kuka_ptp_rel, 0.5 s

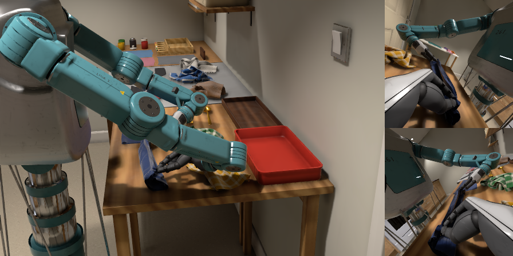R joints 55 11 -57 24 104 -114 -57, 344 -152 49, -92 -1 -38, -1 100 0, 0, tips 16 39 122, 17 54 123, 7 43 67. L joints 53 9 -57 28 106 -110 -51, 341 109 49, -93 0 -38, 0 100 0, 0, tips 13 -39 124, 16 -54 125, 6 -44 67. Torso joints 343. Base. Camera 240 -1253 603, 17 92 -37, 98 -19 -3

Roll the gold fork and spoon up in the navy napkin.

R: PTP_REL {A1 1.17, A2 4.31, A3 -5.25, A4 8.18, A5 4.13, A6 5.71, A7 -0.34}
R: GRIP(14.0)
R: SET_thumb({thumb_x -0.1, thumb_y -3.0, thumb_z 1.0})
R: SET_index({index_x -1.0, index_y 4.2, index_z 1.2})
R: SET_middle({middle_x -0.1, middle_y -0.1, middle_z -0.1})
L: PTP_REL {A1 0.36, A2 2.83, A3 0.20, A4 6.41, A5 -1.79, A6 3.99, A7 -0.74}
L: GRIP(14.3)
L: SET_thumb({thumb_x 0.0, thumb_y 5.7, thumb_z 0.5})
L: SET_index({index_x 0.0, index_y -4.1, index_z -0.3})
L: SET_middle({middle_x 0.0, middle_y 2.3, middle_z 3.7})
